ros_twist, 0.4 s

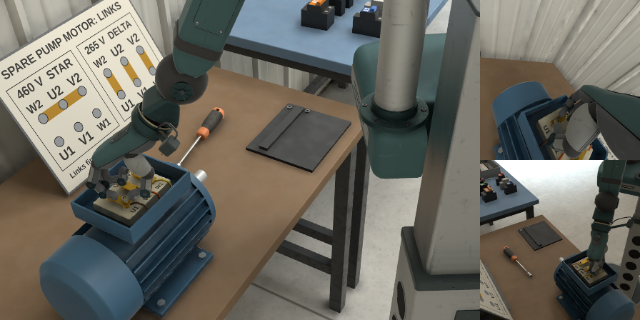R -14 576 208, -13 1 -99, 8 100 0, 7, tips 17 31 106, 18 62 108, 6 43 69. Base. Camera -720 336 868, 77 5 -64, 1 -100 -6

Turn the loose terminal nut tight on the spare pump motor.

twist: {linear: {x: -0.001, y: -0.002, z: -0.005}, angular: {x: 0.25, y: 0.02, z: 0.00}}
gripper: {position: 0.007}
thumb: {thumb_x: 0.000, thumb_y: 0.000, thumb_z: 0.000}
index: {index_x: 0.000, index_y: 0.000, index_z: 0.000}
middle: {middle_x: 0.000, middle_y: 0.000, middle_z: 0.006}
cmd_vel: {linear: {x: 0.000, y: 0.000}, angular: {z: 0.000}}
